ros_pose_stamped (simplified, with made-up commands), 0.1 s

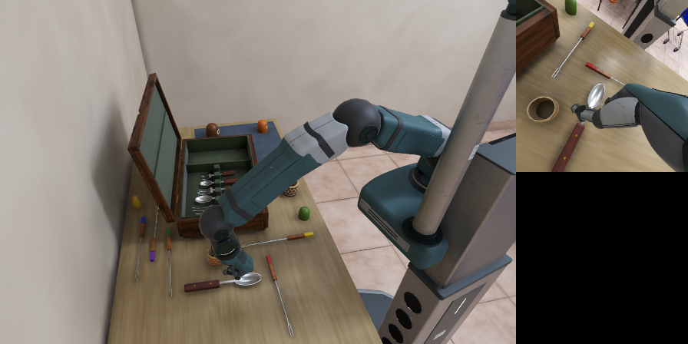R 137 597 69, 27 39 -88, -38 -80 -47, 0, tips 65 35 115, 20 43 117, 5 40 64. Base. Camera -370 748 842, 70 -34 -63, -43 -90 0
pose: {position: {x: 0.1371, y: 0.5966, z: 0.0691}, orientation: {x: -0.943, y: 0.226, z: -0.090, w: 0.227}}
gripper: {position: 0.0000}
thumb: {thumb_x: 0.0645, thumb_y: 0.0351, thumb_z: 0.1148}
index: {index_x: 0.0204, index_y: 0.0431, index_z: 0.1174}
middle: {middle_x: 0.0054, middle_y: 0.0404, middle_z: 0.0635}
base: {forward: 0.0000, left: 0.0000, turn_left: 0.000}

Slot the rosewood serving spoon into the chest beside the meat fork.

pose: {position: {x: 0.1304, y: 0.6113, z: 0.0618}, orientation: {x: -0.947, y: 0.209, z: -0.086, w: 0.228}}
thumb: {thumb_x: 0.0653, thumb_y: 0.0343, thumb_z: 0.1149}
index: {index_x: 0.0200, index_y: 0.0432, index_z: 0.1170}
middle: {middle_x: 0.0054, middle_y: 0.0404, middle_z: 0.0634}
